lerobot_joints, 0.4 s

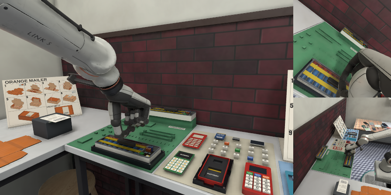R joints -12 -13 124 -22 38 10, 543 96 60, 0 0 -100, 100 1 0, 0, tips 24 57 154, 27 73 156, 9 64 89, -15 61 79, -31 60 72. Torso joints 291. Base. Camera 97 -271 309, 83 53 -20, 53 -85 -3
{"j1.pos": -11.8, "j2.pos": -12.8, "j3.pos": 124.1, "j4.pos": -22.3, "j5.pos": 38.1, "j6.pos": 9.9, "grip.pos": 0, "thumb_x.pos": 24.1, "thumb_y.pos": 57.3, "thumb_z.pos": 154.2, "index_x.pos": 26.8, "index_y.pos": 72.9, "index_z.pos": 156.1, "middle_x.pos": 9.3, "middle_y.pos": 63.9, "middle_z.pos": 88.9, "ring_x.pos": -14.5, "ring_y.pos": 61.3, "ring_z.pos": 79.4, "little_x.pos": -31.4, "little_y.pos": 59.9, "little_z.pos": 72.3, "t1.pos": 291.3, "forward.pos": 0.0, "left.pos": 0.0, "turn_left.pos": 0.0}

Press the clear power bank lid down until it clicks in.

{"j1.pos": -11.1, "j2.pos": -14.6, "j3.pos": 120.9, "j4.pos": -21.8, "j5.pos": 43.7, "j6.pos": 5.6, "grip.pos": 3, "thumb_x.pos": 24.1, "thumb_y.pos": 44.3, "thumb_z.pos": 155.2, "index_x.pos": 25.8, "index_y.pos": 87.9, "index_z.pos": 156.1, "middle_x.pos": 9.3, "middle_y.pos": 62.8, "middle_z.pos": 94.9, "ring_x.pos": -14.5, "ring_y.pos": 59.3, "ring_z.pos": 84.4, "little_x.pos": -30.4, "little_y.pos": 56.9, "little_z.pos": 79.3, "t1.pos": 291.5, "forward.pos": 0.0, "left.pos": -0.1, "turn_left.pos": 0.0}
